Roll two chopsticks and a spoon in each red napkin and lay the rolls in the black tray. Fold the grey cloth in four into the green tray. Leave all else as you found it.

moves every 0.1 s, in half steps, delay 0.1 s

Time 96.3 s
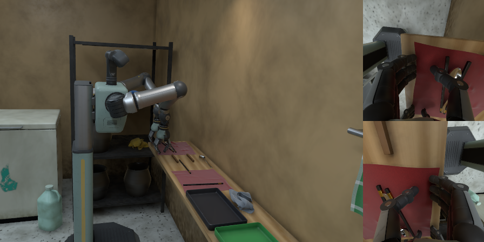C514 R477672743496600499405496469018t500483643i523519646m500519646r477519646e499561683 L464673786497600499595503531027t500522644i523478646m500478646r477478646e432565841

Lt500501501i500501500m500501500r500501500
Rt500495503i500501501m500501501r500501501 Lt500497500i500502500m500502500r500502500
R498502499t500500501 Lt500493498i500503499m500504499r500503499
Rt500499501 Lt500488496i500506498m500506498r500506498
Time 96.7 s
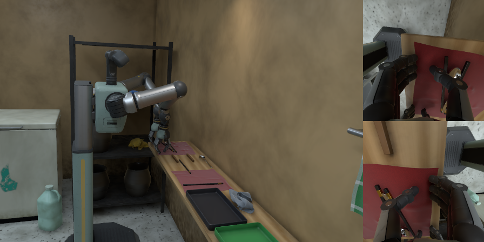C514 R477672743496600499405496469021t500481644i523520646m500520646r477520646e499561683 L464673786497600499595503531023t500521644i523480646m500480646r477480646e432565841

Rt500500501 Li500506499m500506499r500506499
Rt500504499i500497499m500497499r500497499 Lm500504499
Rt500500501i500498500m500498500r500498500 Lt500495499i500504500m500503500r500504500
Rt500502500 Lt500499501i500502500r500502500
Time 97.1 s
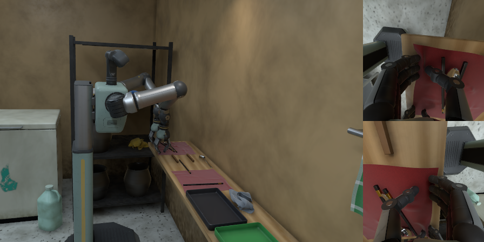C514 R477672743497600499405497469018t500483644i523518646m500518646r477518646e499561683 L463673786497600499595503531007t500511641i523486645m500486645r477486645e432565841

Rt500499501i500500501m500500501r500500501 Lt500508505i500497502m500497502r500497502
Lt500506503i500498501m500497501r500498501
Rt500504499i500498499m500498499r500498499 Lt500500501i500501500m500501500r500501500
Rt500500501i500498500m500498500r500498500 Lt500495498i500504499m500504499r500504499
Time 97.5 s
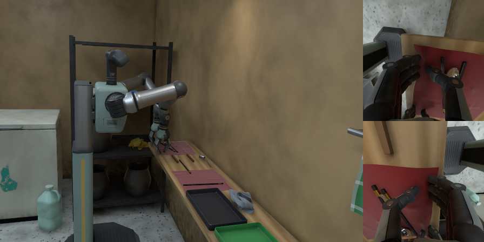C514 R477672743497600499405497469017t500483644i523518647m500518647r477518647e499561683 L463673786497600499595503530010t500513643i523486646m500485646r477486646e432565841

Rt500499500i500499500m500499500r500499500 Lt500492498i500505499m500505499r500505499
Rt500502500i500498500m500498500r500498500 Lt500493498i500504499m500505499r500505499
Rt500500501i500499500m500499500r500499500 Lt500495498i500503499
Rt500500501 Lt500498500i500502500
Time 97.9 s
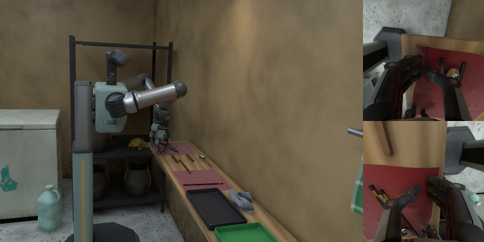C514 R477672743497600499405496469014t500484644i523516647m500516647r477516647e499561683 L463673786497600499595503531000t500507641i523490645m500489645r477490645e432565841

Rt500505498i500497499m500497499r500497499 Lt500501501i500500501m500501500r500500501
Rt500499500i500501500m500501500r500500501 Lt500503502i500499501m500500501r500499501
Rt500503500i500499500m500498500r500498500 Lt500500501i500500501m500501500
Rt500499501m500500501r500499500
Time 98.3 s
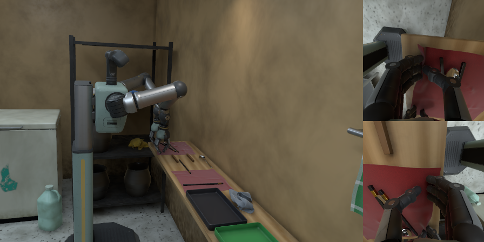C514 R477672743497600499405496469010t500487644i523514646m500514646r477514646e499561683 L464673786497600499595503531000t500507642i523491645m500490645r477491645e432565841

Rt500498501i500501500 Lt500501500m500501500
Rt500503499i500498499m500498499r500497499 Lt500502501
Rt500508497i500495498m500495498r500494498 Lt500503501i500499500
Rt500511496i500494498m500494498r500493498 Lm500500501r500499501
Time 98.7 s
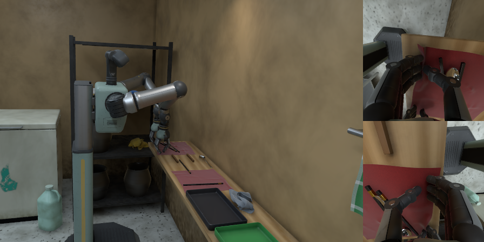C514 R477672743496600499405496469008t500488644i523514646m500513646r477512646e499561683 L463673786497600499595503531000t500508643i523491646m500490646r477491645e432565841

Lt500499500i500501500m500501500r500501500
Rt500495503i500503502m500502502r500502502 Lt500495498i500503499m500503499r500503499
Rt500494503i500501502m500500501r500503502 Lt500492496i500505498m500505498r500505498
Rt500497502i500502501m500500501r500502501 Lt500493498i500504499
